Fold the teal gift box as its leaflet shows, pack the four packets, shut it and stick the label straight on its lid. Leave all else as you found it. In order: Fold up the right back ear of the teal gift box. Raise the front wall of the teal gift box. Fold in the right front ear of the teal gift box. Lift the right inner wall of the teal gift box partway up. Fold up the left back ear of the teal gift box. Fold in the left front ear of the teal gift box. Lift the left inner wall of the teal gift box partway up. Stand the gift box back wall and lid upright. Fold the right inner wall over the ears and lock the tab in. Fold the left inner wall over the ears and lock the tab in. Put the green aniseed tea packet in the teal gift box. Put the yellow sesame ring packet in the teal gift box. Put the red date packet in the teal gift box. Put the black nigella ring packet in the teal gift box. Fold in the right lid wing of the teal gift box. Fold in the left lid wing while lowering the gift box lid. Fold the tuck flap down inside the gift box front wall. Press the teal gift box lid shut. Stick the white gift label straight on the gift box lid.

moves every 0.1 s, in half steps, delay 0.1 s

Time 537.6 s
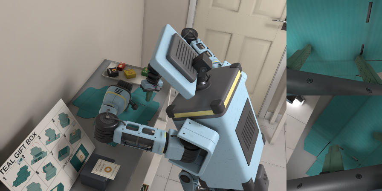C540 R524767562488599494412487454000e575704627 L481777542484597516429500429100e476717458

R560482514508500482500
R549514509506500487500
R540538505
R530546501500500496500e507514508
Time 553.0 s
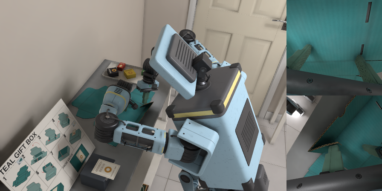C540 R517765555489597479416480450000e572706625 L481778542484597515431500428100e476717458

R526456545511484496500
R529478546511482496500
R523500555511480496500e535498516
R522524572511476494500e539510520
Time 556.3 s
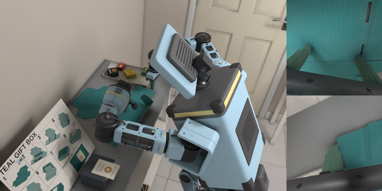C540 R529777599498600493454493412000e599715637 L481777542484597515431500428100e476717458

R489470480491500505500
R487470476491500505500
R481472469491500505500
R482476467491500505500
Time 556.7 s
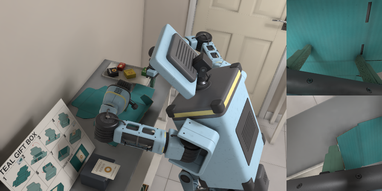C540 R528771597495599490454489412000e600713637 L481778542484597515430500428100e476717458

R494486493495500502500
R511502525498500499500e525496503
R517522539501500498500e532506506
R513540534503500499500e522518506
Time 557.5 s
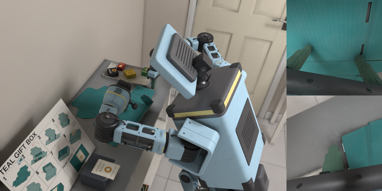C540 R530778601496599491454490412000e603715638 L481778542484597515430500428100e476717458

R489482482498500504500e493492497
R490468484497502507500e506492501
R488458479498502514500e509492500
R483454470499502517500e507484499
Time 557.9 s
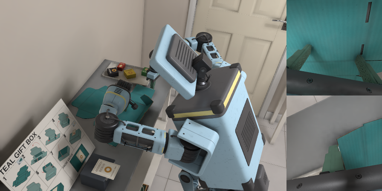C540 R529776598493599491454489412000e601715638 L481778542484597515430500428100e476717458

R476448456499502513500e485474493
R467442443495500506500
R456440433491500505500
R448446432491500505500
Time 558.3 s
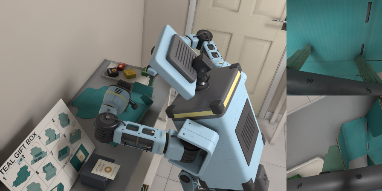C540 R525764589484598490454484413000e598710636 L481778542484597515430500428100e476718458

R443462428491500505500
R440480424489500506500e433482474
R447498429489500504500e437490473
R460510440494500504500e449496477
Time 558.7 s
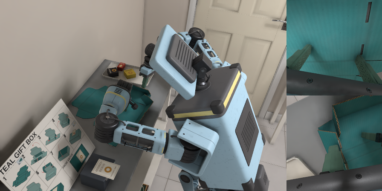C540 R514755572481597483455476414000e584705631 L481778542484597515430500428100e476717458

R475510462
R490496489
R502470514503502499500
R511452534506502496500
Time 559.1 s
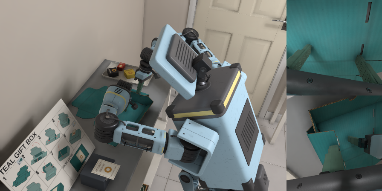C540 R508755563479596481455473415000e576704627 L481778542484597515430500428100e476717458

R519444546509500495500
R518446548511498494540 L502532496499500497460
R497468530512498497540 L500522496497492497460
R475490506510498498540 L497510497496482494460
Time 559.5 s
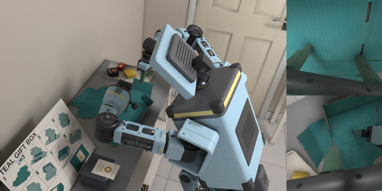C540 R512744572482598487454480413000e581699628 L481777542484597516431500428094e476717458

R464502497509498500540e472484480 L491490496498472495460
R465502495508498502540 L489472495499466497460
R467498496510498502526 L490460493497468497460
R465500495510496502500 L487466490497474497466
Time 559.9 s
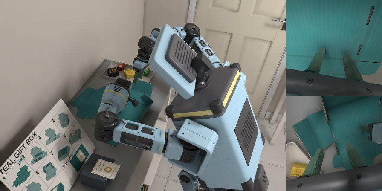C540 R506742572482598494456486411058e576696624 L480775541484598511445500416034e476716459

R458512485510496502500 L478480481495482496500e500482487
R456528475513498501500 L466492469494488495500
R459546464513500500500 L448498450494492493500
R463562456511500501500 L435502435493496490500
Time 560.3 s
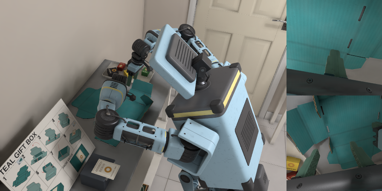C540 R497745569481598501458493409069e567695618 L475770537486599505459499409000e476712457

R473578463509500500500 L427504429492496490500
R483588479506500501500e467526480 L428504432490496489500e497502459
R493594492 L441502442491496491500
R499590497 L457504458494498495500
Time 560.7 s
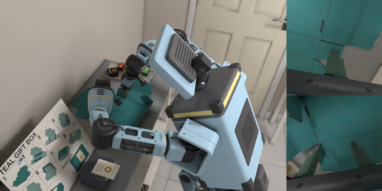C540 R491761561481598509458500409069e557700611 L460770522494600499462497408000e475714446

R500568500 L475520473495498497500
R500542500 L486534487494498499500
R502530501 L495540496495500502500
R502528501 L500540500497500503500
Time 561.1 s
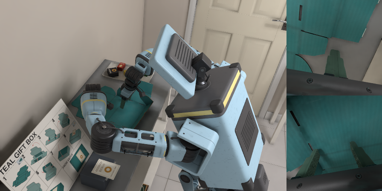C540 R491776561481598508458500409069e554707611 L454774515497600494463494407000e475716443

R500530500 L502524501497500501500
R500534500
R500536500 L499508502
hold
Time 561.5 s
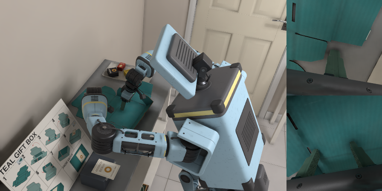C540 R491779561480598509458499409069e554709611 L454778515496600492463491408000e474719445

hold
L504504515497502501500
L510502527
L509502524497502501500
L503502512500502500500
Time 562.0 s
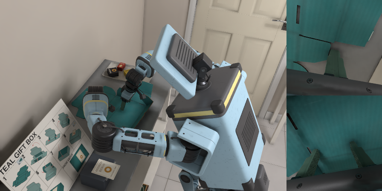C540 R491779561480598509458499409069e554709611 L455778517495599491462490408000e474719447

L501502512506500496500
L501502512512500492500
L501498512519500491500e498500475
L501492512522500490500
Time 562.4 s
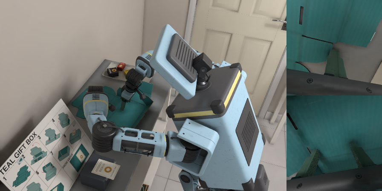C540 R491779561480598509458499409069e554709611 L455778518497600493462492408000e474719447

L501486512520500489500
L502482514519500493500
L504474515519500502500
L506466520520500509500
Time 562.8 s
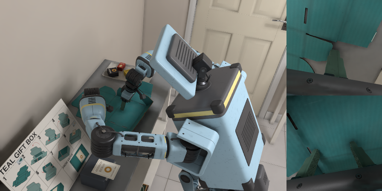C540 R491779561480598509458499409069e554709611 L455776518502600506462506408000e474719440

L511462529516498508500
L517462541515498500500
L521472554514500498500
L525486560513500495500
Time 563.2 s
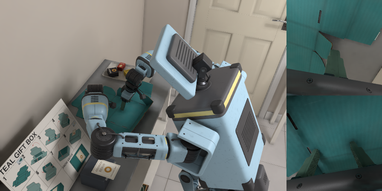C540 R491779561480598509458499409069e554709611 L458767522497598518462515409000e475717437

L523498559511500494500e499500535
L524508557510500493500e500504533
L522524552509500495500e500514529
L519538546511500496500
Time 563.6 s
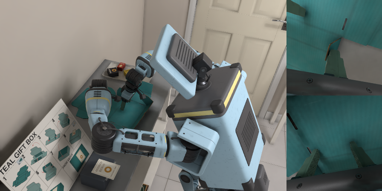C540 R491779561480598509458499409069e554709611 L464766535501597526463524410000e474717445

L513546534
L507542523503500497500
L499508506499500497500
L489470491496500500500
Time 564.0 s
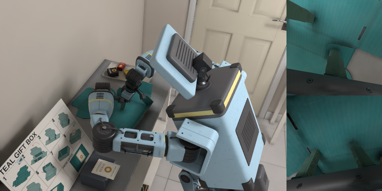C540 R491779561480598509458499409069e554709611 L467774543503595531463529412000e474723449

L480440471490502502500
L473430454486502502500e503452479
L474442437484500501500e503456470
L483464426481500502500e500472461
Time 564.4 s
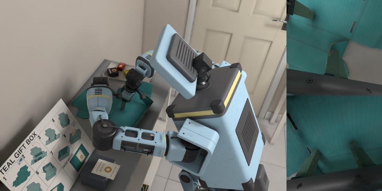C540 R491779561480598509458499409069e554709611 L464763537502597524462523410000e475716447

L499480431482502501500e503480464
L516490441485500500500e503480469
L542498456487500499500
L568504463491500500500
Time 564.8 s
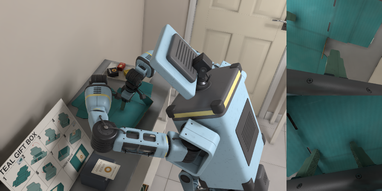C540 R491779561480598509458499409069e554709611 L465757522501599512462511408000e475711439

L585510464491498500500
L595510462492498498500
L600508460492498498500e505484480
L598508459491498500500
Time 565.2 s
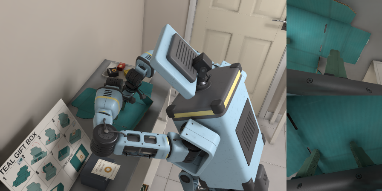C540 R491779561480598509458499409069e554709611 L483758513500600506463505407000e476709433

L583514463494496499500
L565524468495494497500
L545542468496488498500
L531556470498486499500
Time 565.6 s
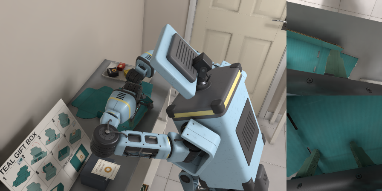C540 R491779561480598509458499409069e554709611 L502761505499600501466501406000e477707431

L514548480499486497500
L497532492499488497500
L472516509501486498500
L452506524500484500500e499500506
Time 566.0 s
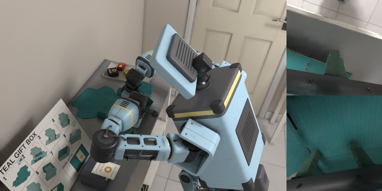C540 R491779561480598509458499409069e554709611 L507771500500600500476500403000e476712429

L446494532503480499500e500494509
L449486538506476496500e500494509
L462478544509474495500
L476474553511472494500
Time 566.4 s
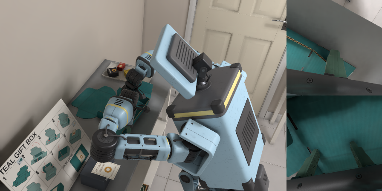C540 R491779561480598509458499409069e554709611 L497769506501600502491502400000e476712430

L492480556513472491500
L504488554517470488500
L518498552515468487500
L527508546513470486500
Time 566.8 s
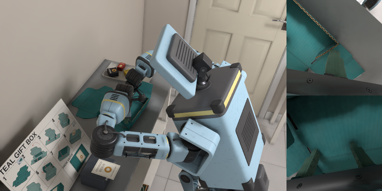C540 R491779561480598509458499409069e554709611 L495765517506599513513512402000e476712434

L531514534511476490500
L531518523508482493500e499506513
L526520514e499504513
L519514507501500498500e499504511
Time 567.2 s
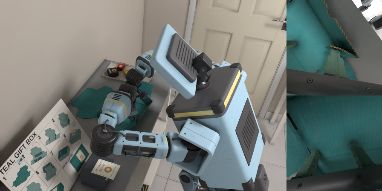C540 R491779561480598509458499409069e554709611 L502767525510597523533518407000e475714438

L493490501499506502500e500494500
L469468497498512504500e504480495
L463454481496516505500
L470452464493518506500
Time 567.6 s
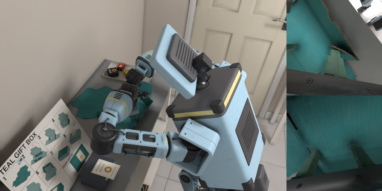C540 R491779561480598509458499409069e554708611 L502765525510597522529518406000e475712439

L476462456492520507500
L474476455492522507500
L462500454492524507500
L447522452490528507500
